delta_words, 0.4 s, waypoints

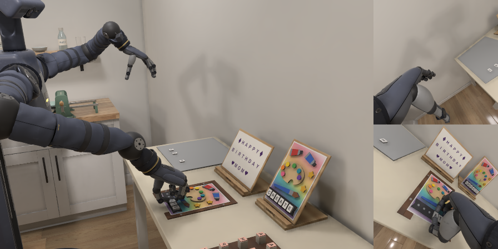R -57 489 850, 0 100 0, 94 0 33, 6, tips 18 32 107, 18 60 108, 6 45 63, -10 43 55, -22 42 51. L -208 215 1455, 0 100 0, -95 0 -30, 96, tips 15 12 123, 21 -106 124, 4 -106 125, -13 -107 122, -28 -104 102. Camera 495, -1 29 96, 100 4 0

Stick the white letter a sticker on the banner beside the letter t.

R left 1 up 5 near 1 open 4t500497500i500503500m500500501r500500500l500500500 L right 0
